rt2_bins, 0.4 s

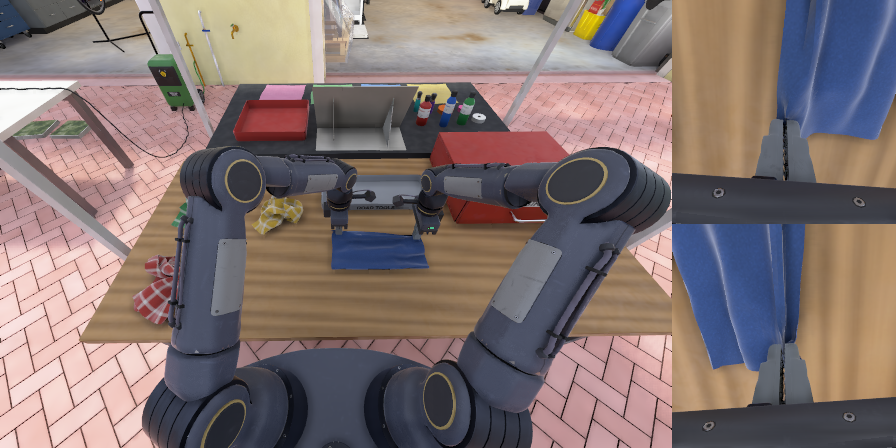R 506 -255 61, 0 0 -100, 100 0 0, 2. L 526 -11 59, -1 0 -100, -100 0 1, 2. Base. Head 0 52. Camera 49 -1 693, 62 0 -78, 0 -100 0

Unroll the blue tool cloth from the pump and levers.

0 115 128 155 128 128 128 255 106 128 155 128 128 128 255 128 128 128 128 128
